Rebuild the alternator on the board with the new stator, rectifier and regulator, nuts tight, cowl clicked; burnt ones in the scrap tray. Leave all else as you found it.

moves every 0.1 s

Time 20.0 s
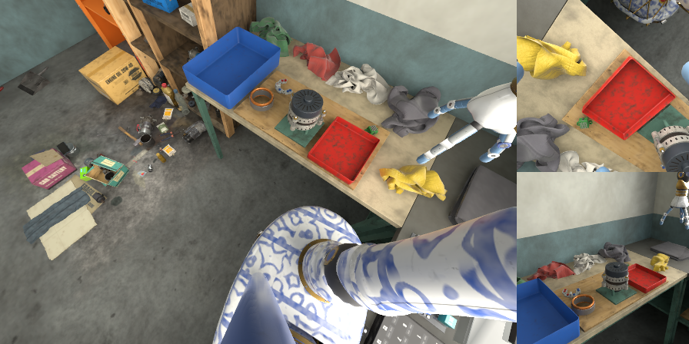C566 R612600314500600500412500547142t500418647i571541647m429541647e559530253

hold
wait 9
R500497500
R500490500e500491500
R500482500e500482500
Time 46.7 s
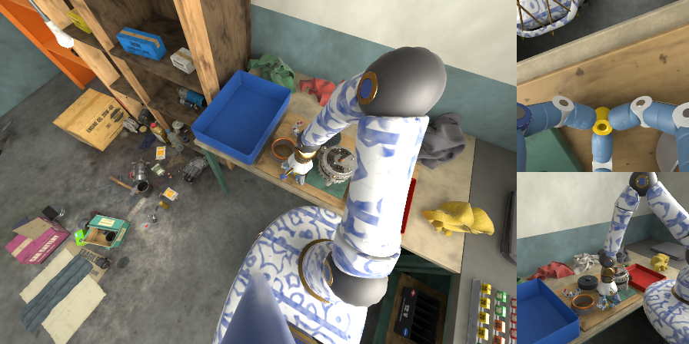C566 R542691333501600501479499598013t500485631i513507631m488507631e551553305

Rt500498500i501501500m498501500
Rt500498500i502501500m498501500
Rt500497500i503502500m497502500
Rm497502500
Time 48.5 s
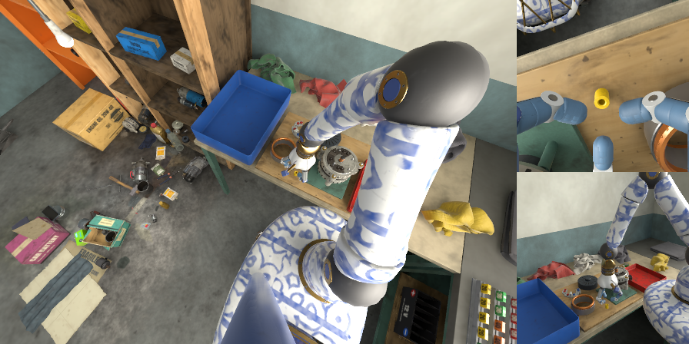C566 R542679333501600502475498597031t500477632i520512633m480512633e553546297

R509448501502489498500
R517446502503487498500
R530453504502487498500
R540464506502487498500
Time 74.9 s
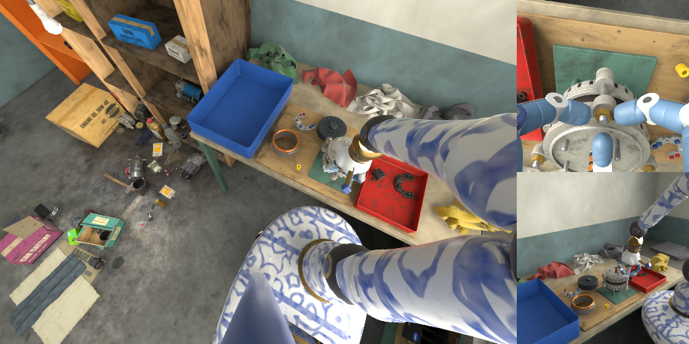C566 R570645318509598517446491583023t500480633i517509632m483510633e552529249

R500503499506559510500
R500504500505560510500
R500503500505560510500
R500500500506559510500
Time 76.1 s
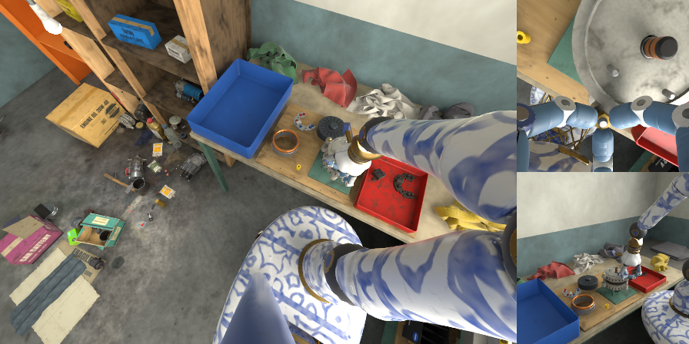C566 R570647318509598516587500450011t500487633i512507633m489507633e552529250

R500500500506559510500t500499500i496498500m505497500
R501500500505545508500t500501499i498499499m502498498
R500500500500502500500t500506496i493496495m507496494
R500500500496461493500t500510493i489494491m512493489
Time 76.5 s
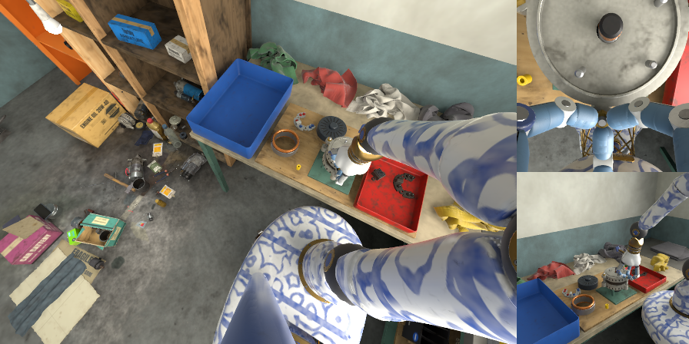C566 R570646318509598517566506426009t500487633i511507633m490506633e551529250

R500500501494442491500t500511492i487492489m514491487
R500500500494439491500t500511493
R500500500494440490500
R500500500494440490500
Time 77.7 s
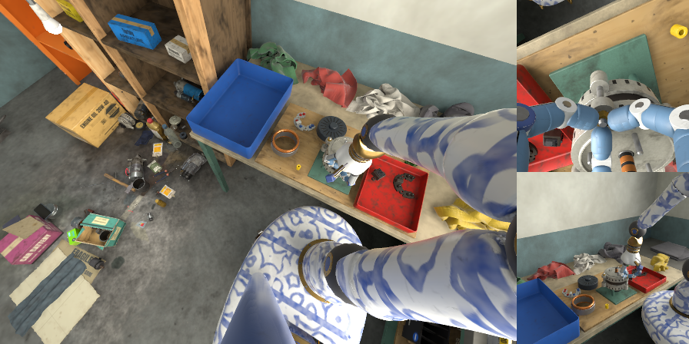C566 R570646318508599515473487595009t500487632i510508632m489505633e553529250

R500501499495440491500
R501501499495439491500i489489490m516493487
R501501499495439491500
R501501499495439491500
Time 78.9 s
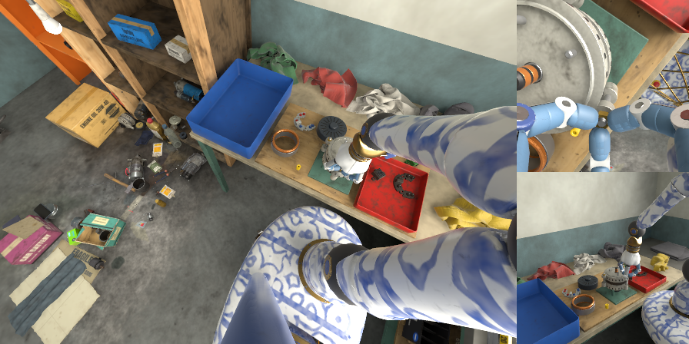C566 R570646318507599514457515411011t500486632i511508631m487504633e553529251

Rt500496500i503502500m497502500
Rt500494500i505503501m495504500
Rt500496500i504501501m496504500
Ri503501501m498503500
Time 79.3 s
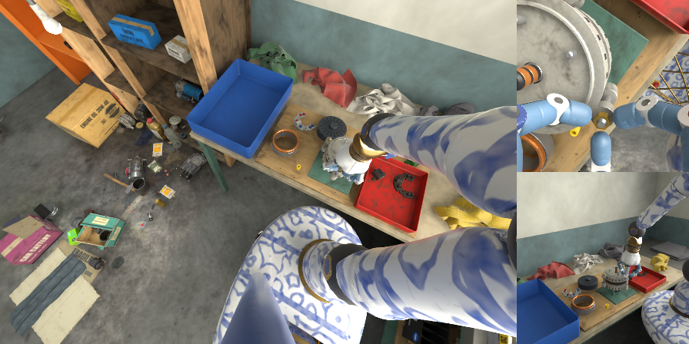C566 R570646318507599514456515411021t500481632i515510632m483508633e553529251

R500500500501511501500i502500501m500502500
R500500500503534504500
R500499500504553507500
R500499500505560508500
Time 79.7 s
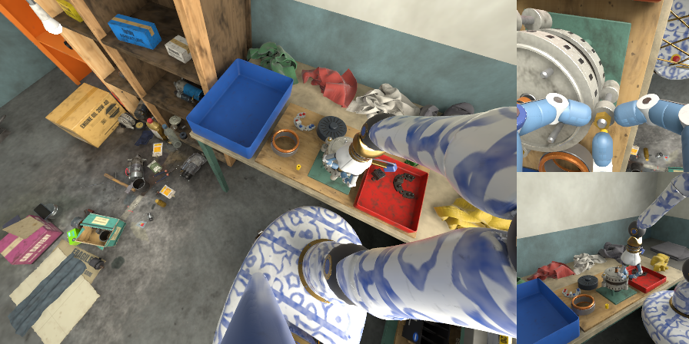C566 R570646318508599514416514447022t500480632i516510633m483509633e553529251

R500499500505560508500
R500496500505561509500
R500495500505561509500
R500497500505560509500
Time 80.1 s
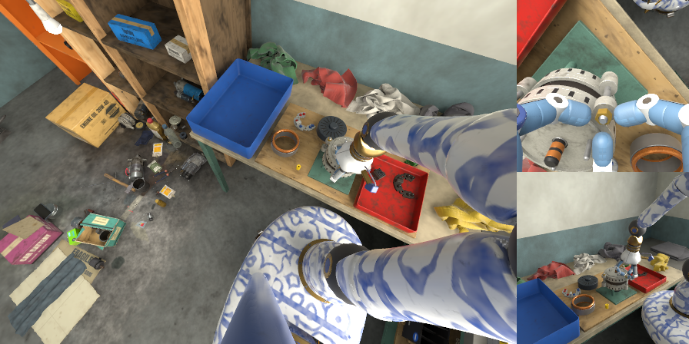C566 R570645318508599514406503533022t500480632i516510633m483509633e553529250

R500499500505560508500
R500500500504561509500
R500501500504561509500
R500504500505561509500
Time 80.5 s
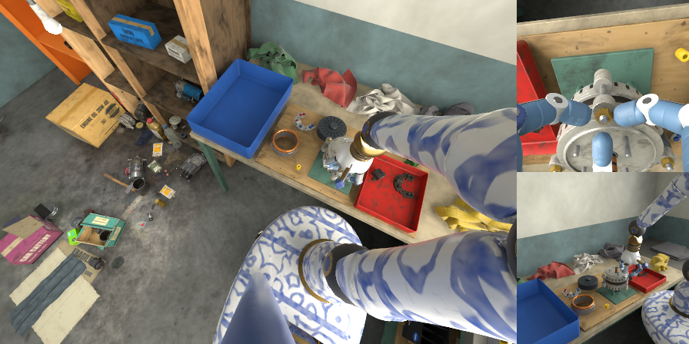C566 R570645318508599514466489594022t500480632i516510633m483509633e552529250

R500505500505560508500
R500503500505560508500
R500499500505560509500
R500496500505561509500
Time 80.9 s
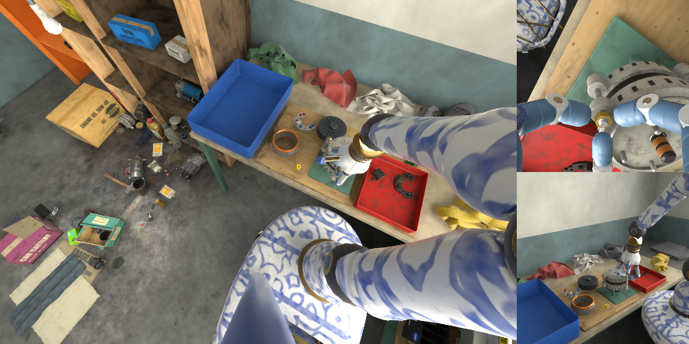C566 R570646318508599514552484584022t500480632i516510633m483509633e552529250

R500495500505561509500
R500497500505561508500
R500500500505561508500t500505500i496497500m505498500
R500503500505560509500
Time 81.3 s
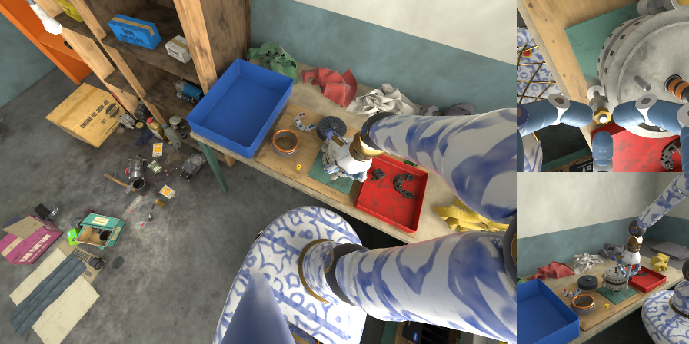C566 R570645318508599514599490511018t500483633i515509633m485509633e552529250

R500504500505560509500t500505500i495497500m505497500
R500503500505561509500t500504500i495497500m505497500
R500501500505561508500t500504500i495497500m505497500
R500500500505560508500t500502500i499500499m501499499
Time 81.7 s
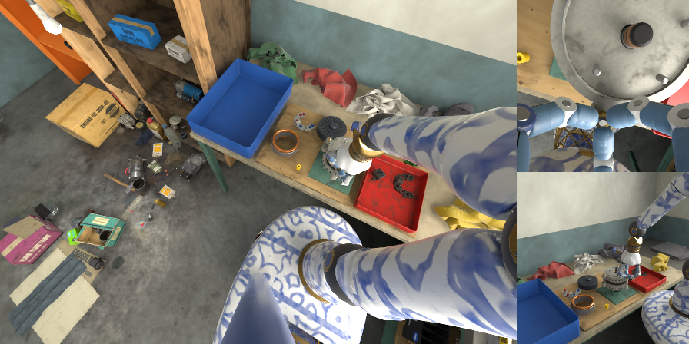C566 R570646318508599515571504430009t500487633i511506634m489507634e552529251

R500501500503538506500t500503498i494498496m505496496
R500501500499492499500m505496495
R500501500496456494500
R500501500495441492500t500503497m506497495
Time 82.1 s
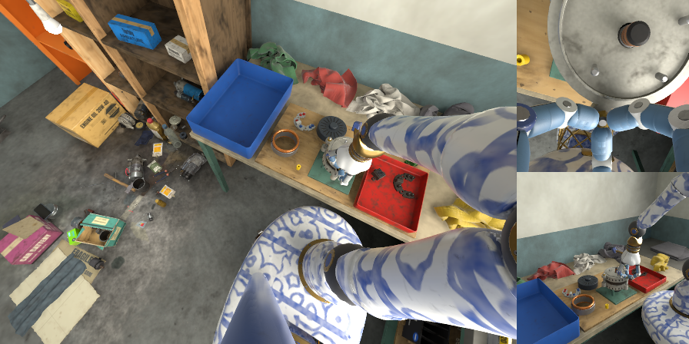C566 R570646318508599514583502444008t500488632i509507632m489505632e552529251

R500500500495439492500i495495496m507498496
R500500500495439491500
R500500500495439491500
R500500500495439492500t500504498i494494495m507498496
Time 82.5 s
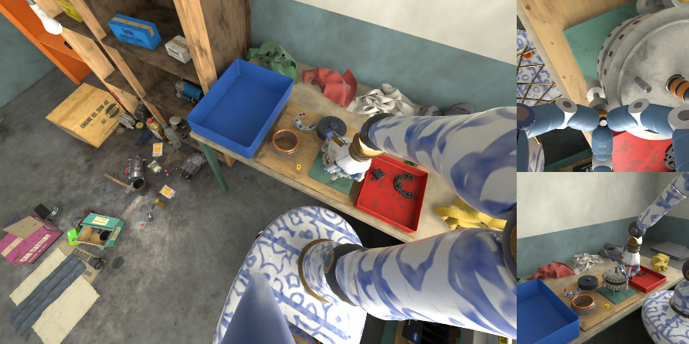C566 R570646318508599514595488530008t500488631i510507632m490505632e552529251

R500500500495439492500m508497495
R500501500495439492500i493493494
R500501499495439492500t500505497i492493493m509496494
R500501499495440492500
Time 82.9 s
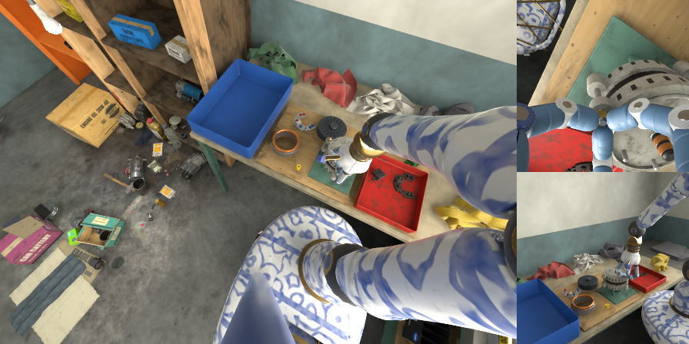C566 R570646318507599514535484593008t500488631i510507632m490506632e553529251

R500501499495440492500t500506496i491491492m510495492
R500500499495439492500
R500500499495439492500t500507496i490491491m512495491
R500501499495440492500i489490491m513494490
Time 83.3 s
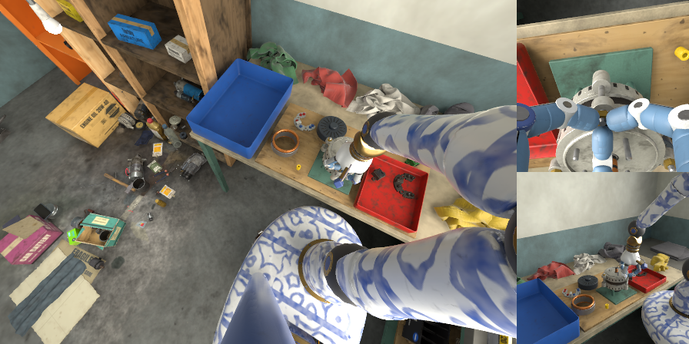C566 R570646318507599513449492585007t500488631i510507632m490505633e553529251

R500501499495440492500
R500501499496439492500t500509494i488489490m514494488
R501501499496439492500
R501501499495440492500
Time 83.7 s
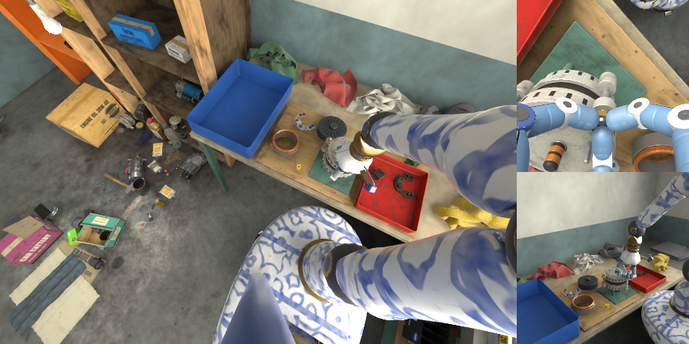C566 R570646318507599513401505514007t500488632i510506632m490505632e553529251

R501501499495440492500
R501501499496439492500
R501500499496439492500t500505496i493494495m508496494
R501500500496439492500t500501500i499500500m501500500
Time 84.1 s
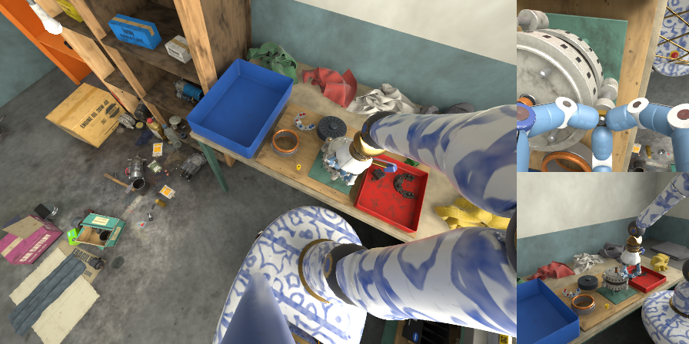C566 R570646318507599513428514432007t500487632i510506632m490505632e553529251

R501501500497451494500t500499500i501501500m499501500
R501501500498474496500t500498500
Rt500497500i503502500m498502501
R500500500500499500500t500497500i503502500m497502501
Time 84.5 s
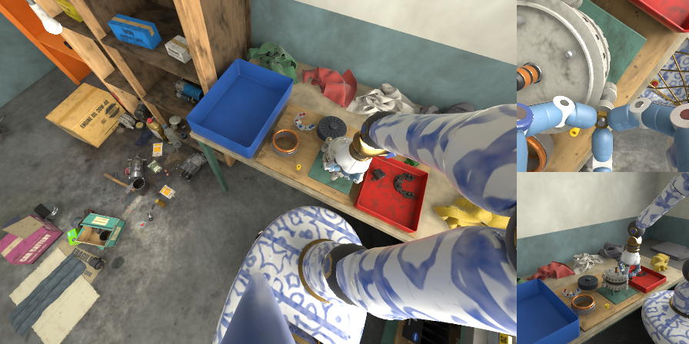C566 R570646318507599512455514412012t500485633i511507632m488506632e553529251

Rt500495500i505503501m494504501
Ri505502501m495503500
hold
R500500500501511501500m499501500
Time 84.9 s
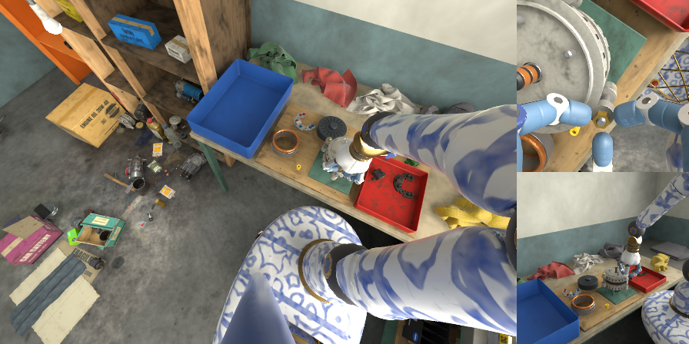C566 R570646318507599513454514412022t500481632i516509633m483509633e553529251

R501500500503534504500
R501500501504553507500
R500500501504560508500
R500499500504560508500
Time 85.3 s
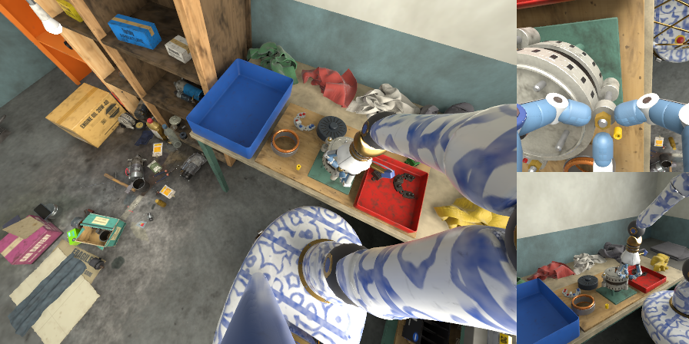C566 R570646318507599513406511468023t500480632i517510633m483510633e553529251

R500496500504560507500
R500495500504561507500
R500497500504561508500
R500499500505560508500
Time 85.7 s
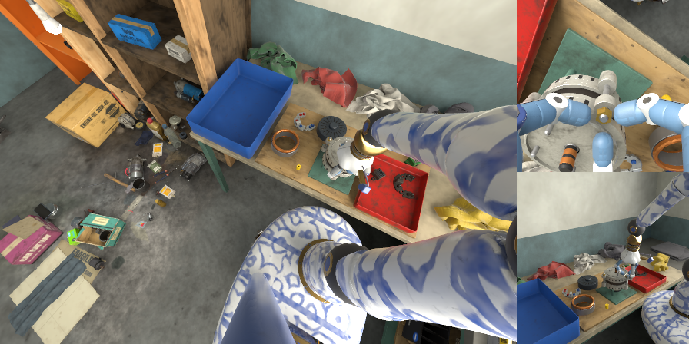C566 R570645318507599513415499553023t500480632i517510633m483510633e553529250

R500500500505560508500
R500502499504561508500
R500504500504561508500
R500504500504560508500
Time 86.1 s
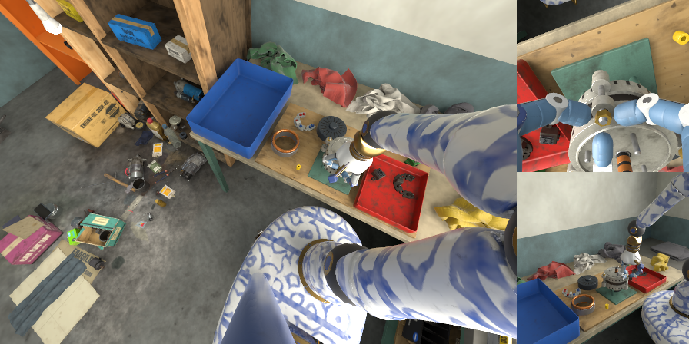C566 R570646318507599513488488599023t500480632i517510633m483510633e553529251

R500502500504560508500
R500499500505561508500
R500496500505561507500
R500495500504560508500
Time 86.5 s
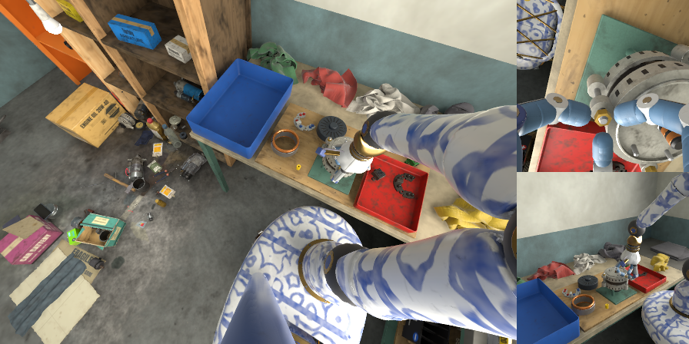C566 R570645318507599513570485570023t500480632i517510633m483510633e552529251

R500497500504560508500
R500500500504560508500t500505500i495497500m504497500
R500503500505560507500
R500504500505561507500t500505500i495497500m505497500
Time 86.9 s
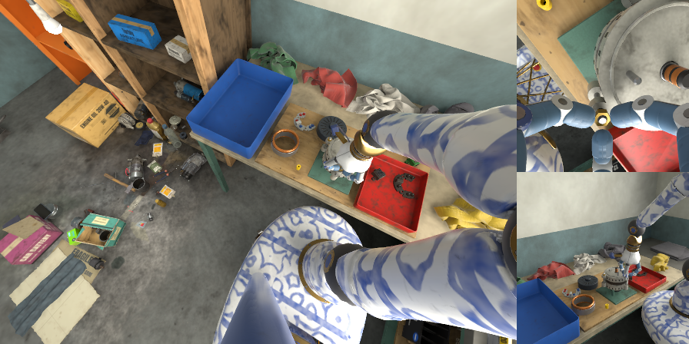C566 R570645318507599513599494490014t500485632i513507633m486507633e552529251

R500503500504561508500t500504500i495497500m505498500
R500501500505560508500t500504500i495497500m505498500
R500501500505560508500t500504500i499500500m502499500
R500501499503539505500t500502498i495498496m505496496
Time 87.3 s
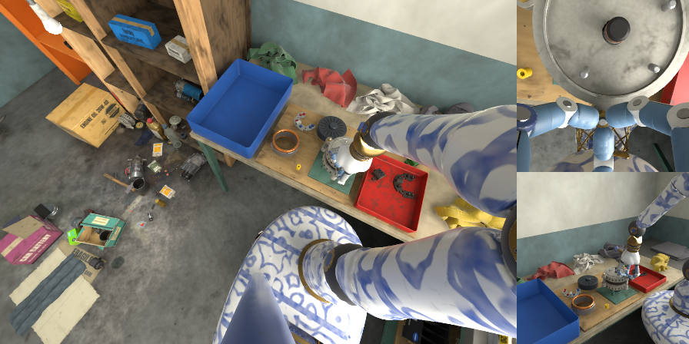C566 R570646318507599514557507418009t500487633i511505634m489507634e552529251

R500501500499494499500t500502497i494498495
R500501500497458495500
R500501500496445493500t500503498
R500500500496443493500i494496496m506498496
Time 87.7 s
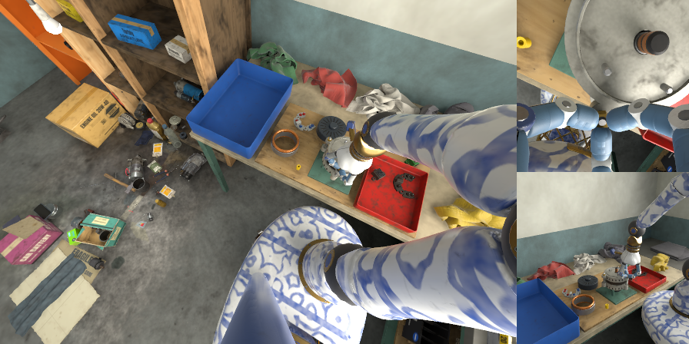C566 R570646318507599513592499461008t500487632i510507632m489505632e552529251

R500500500495443493500
R500500500496443493500t500504498i494495496m506498496
R500500500496443493500i494494495m507498496
R500501500496443493500i493493494m508497495
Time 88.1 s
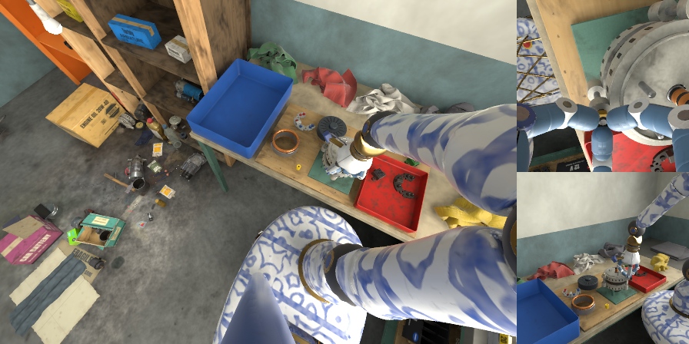C566 R570646318507599513590489542008t500488631i510507632m490505632e553529251

R500501500496442493500t500505497i492493493
R500501500496442493500i492492493m509496494
R500501499496443493500
R500500499496443493500t500506496i490491492m510495492
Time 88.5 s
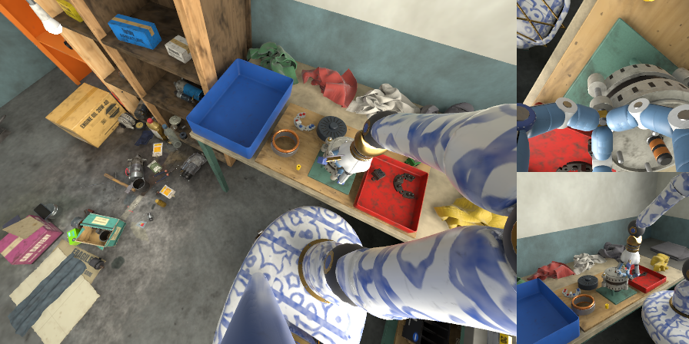C566 R570646318506599513527486595008t500488631i510507632m490505632e553529251

R500501499496443493500
R500501499496443493500t500507496i489490491m512495491
R500501499496443492500t500508495i489490490m513494490
R500501499496443492500
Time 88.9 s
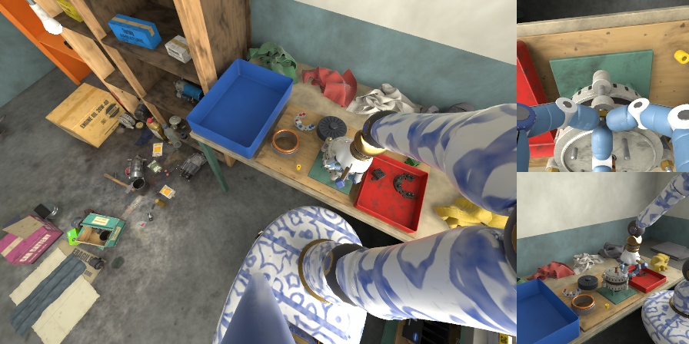C566 R570646318507599513446493584007t500488632i510507632m490505632e553529251

R500501499495443493500t500509494i488489490m514494489
R501501499495443493500
R501501499496443493500
R501501499496443494500t500505497i493494495m508497494
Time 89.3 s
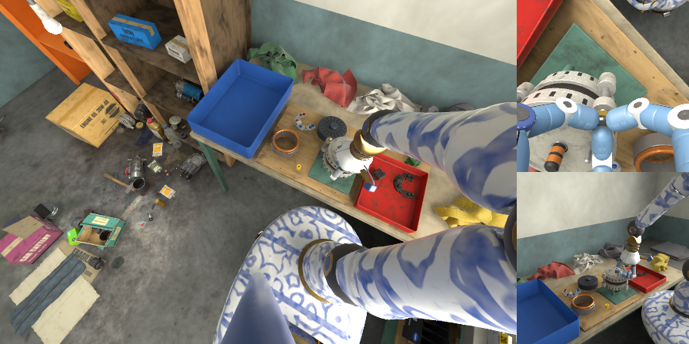C566 R570646318506599512401504517007t500488632i510506632m490505632e553529252

R501501499496443494500t500501500i499499500m501500500
R501501500497453494500t500499500i501501500m499500500
R501501500499475497500t500498500i502501500m498501500
Rt500497500
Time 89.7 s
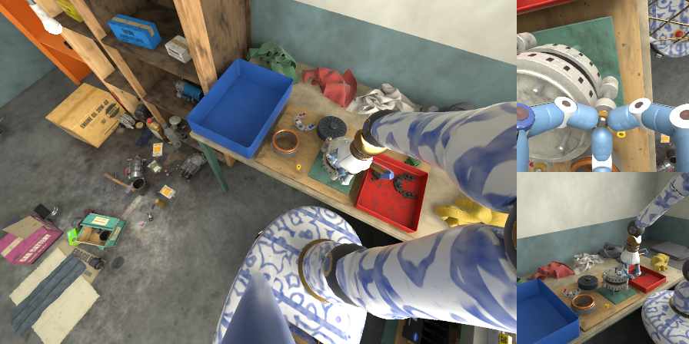C566 R570646318506599512407510464010t500486632i511507632m488506632e553529252

Rt500497499i503501500m497502500
Rt500495500i505503500m494504500
hold
Ri504502501m497502501
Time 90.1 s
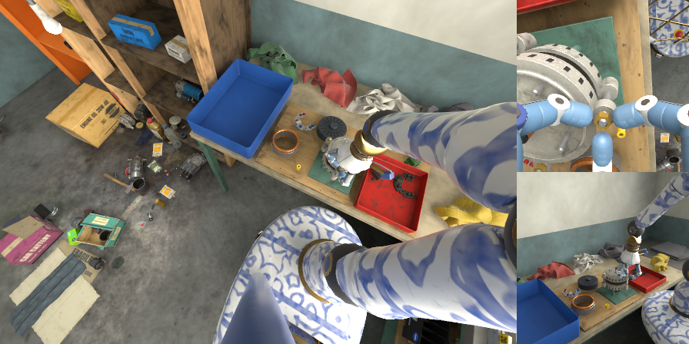C566 R570646318506599512407510464021t500481632i515510632m483509632e553529252

R500498499501512501500
R500497499502533503500
R500497499503549505500
R500497500504555506500
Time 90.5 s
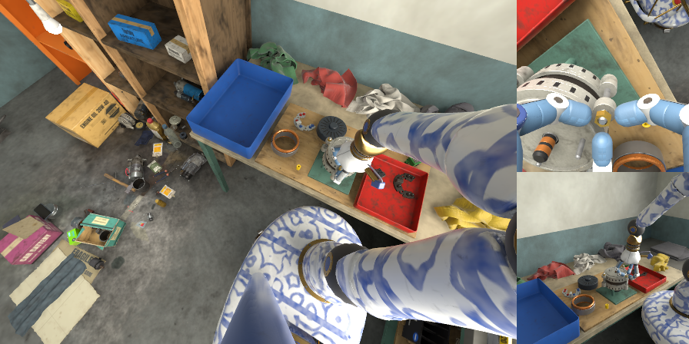C566 R570645318507599512401505515023t500481632i517510633m483509633e553529251

R500498500504555507500
R500499500504555507500
R500502501504555507500
R500504500504555506500
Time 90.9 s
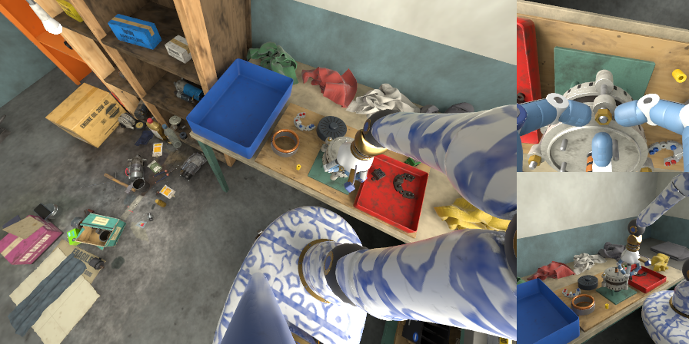C566 R570645318507599513442494581023t500481632i517510633m483509633e552529250

R500505500504555506500
R500503500504556507500
R500500500504556507500
R500499500504555507500
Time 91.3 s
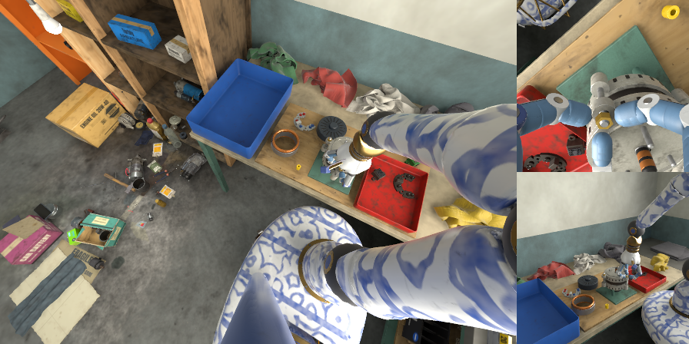C566 R570646318507599512520486597023t500481632i517510633m483509633e553529251

R500498500504555507500t500505500i496497500m505498499
R500496500504555507500
R500497500504555507500t500505500i496497500m505498500
R500502500505555506500t500504500i496497500m504498500
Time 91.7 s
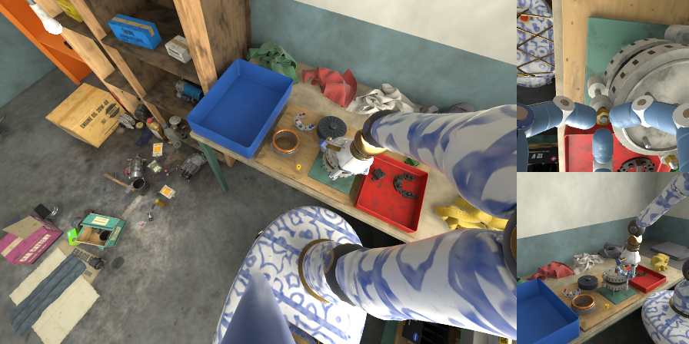C566 R570645318507599513585487551012t500486632i513507633m488507633e552529251

R500504500503531503500t500504500i496497500m504498500
R500502500499488499500t500504500i495498500m504497500
R500501500496456495500t500498500i499500500m502499500
R500501500496445493500t500501498i497498497m503499497
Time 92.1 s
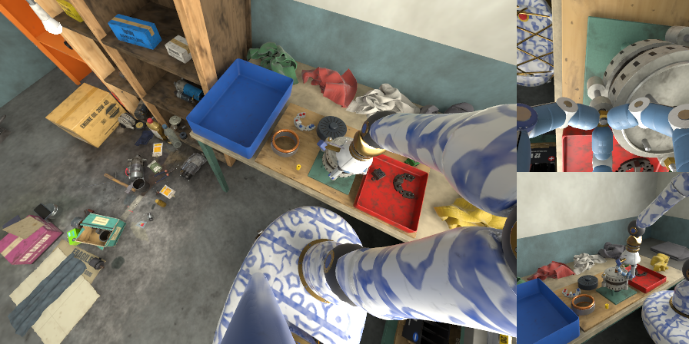C566 R570646318507599513571486568009t500487633i511507633m489506633e552529251

R500501500496443493500t500503498i496496496m505498496
R500501499495443493500
R500501499495444493500
R500501499496444493500t500503498i495496497m506496496
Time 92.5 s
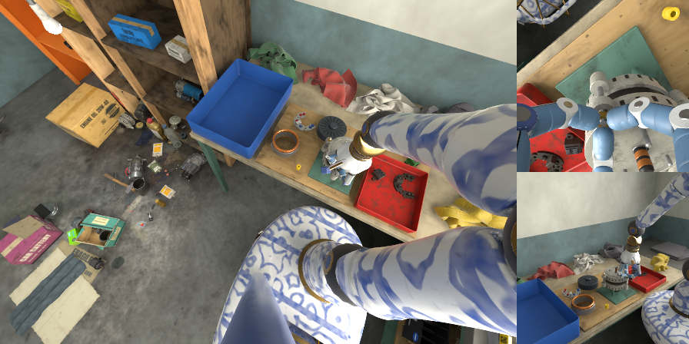C566 R570646318507599513498487599008t500488632i511506632m490506633e553529251

R500501499496444493500m506496495
R500501499495444493500t500504498i494496497
R500501499495444493500m507495494
R500501499496444493500t500504497
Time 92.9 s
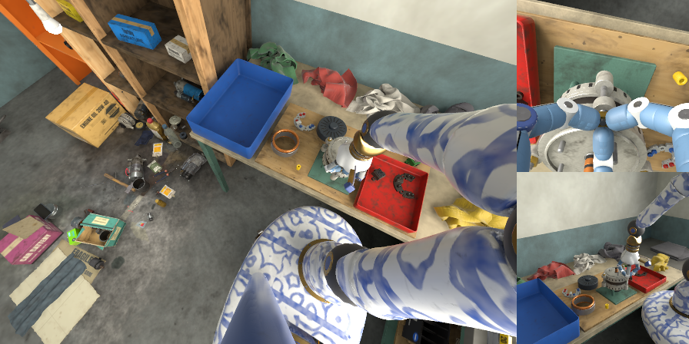C566 R570646318507599513425497567008t500488632i510506632m490506633e553529251

R500501499496444493500
R500501499495443493500
R500501500495443494500
R500501500495444495500
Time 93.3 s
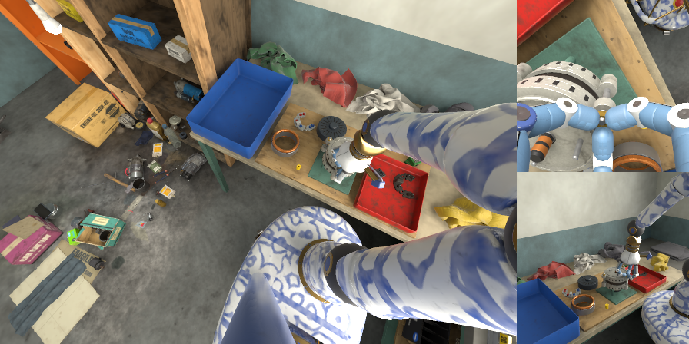C566 R570646318506599512401507491008t500488632i510505632m490506632e553529251

R501501500493445497500
R501501500489445501500
R501500501489457503500
R501498501494478502500
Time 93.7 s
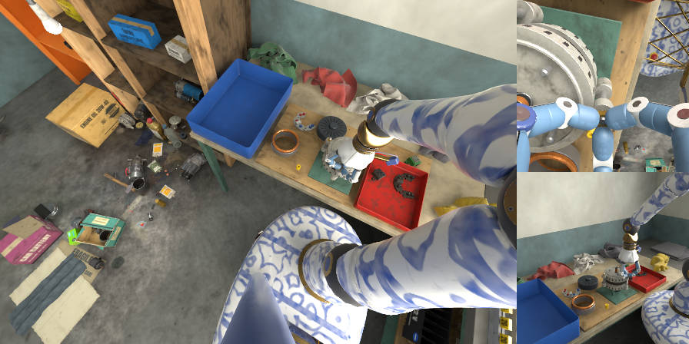C566 R570645318501600501428501431007t500488632i510505632m490506632e555530256

R500495500
R500491499i495498497m506496496
R500491500t500504498i496498498m505497497
hold
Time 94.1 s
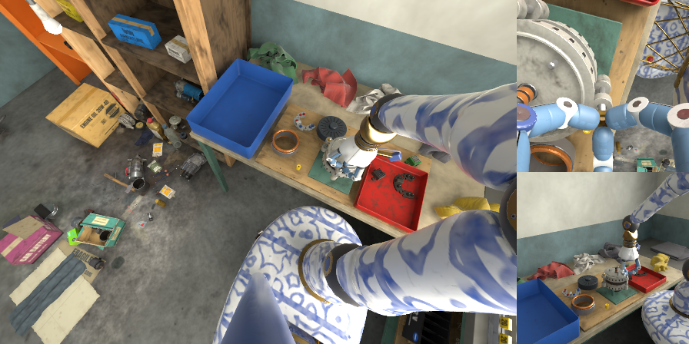C566 R570642318501600501429501429007t500488632i510505632m490506632e555530255

hold
hold
R497495511499506500500
R494490524499513500500
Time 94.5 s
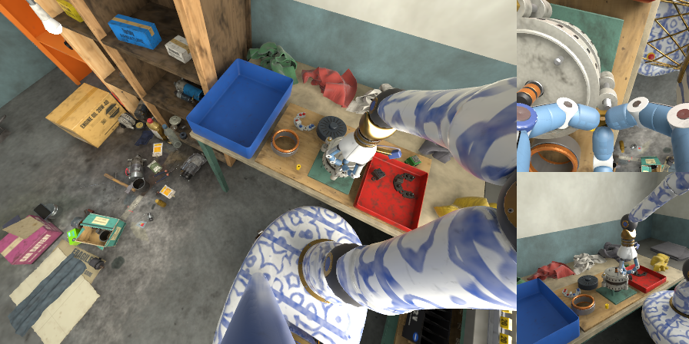C566 R569641321501600500425500433007t500488632i510505633m490506632e555530256

R491491533500526500500
R490494535501539500500
R489496536501546500500t500504497i496497497m505496496e499506527
R489498536500548500500i495497496m506495495
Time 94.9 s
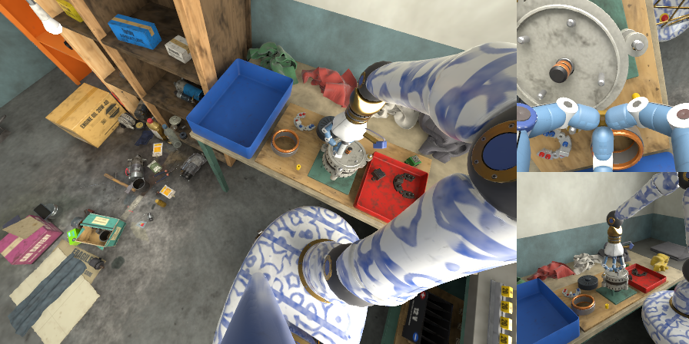C566 R564638336501600500401501484007t500488632i510505633m490506632e556532266

R490499535500548500500t500505496i494497496
R491501534501549500500
R491504533501549500500
R490508532501549500500
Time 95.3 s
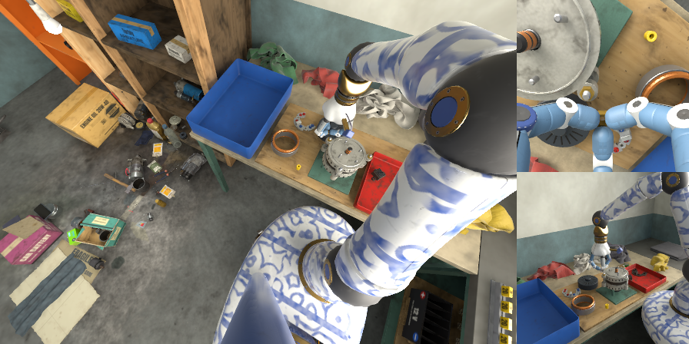C566 R560639350500600499415501552007t500488632i510505633m490506632e554536279

R491514530501549500500
R492520526501549500500
R494526521501549500500
R496530515501548500500e486516524
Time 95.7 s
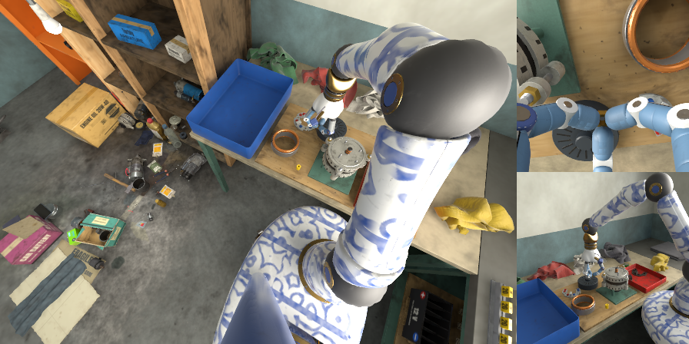C566 R557649360500600499470501595007t500488632i510505633m490506632e550542291

R497533510501548500500
R498535505500548500500
R500536501500547500500
R500536500500543499500
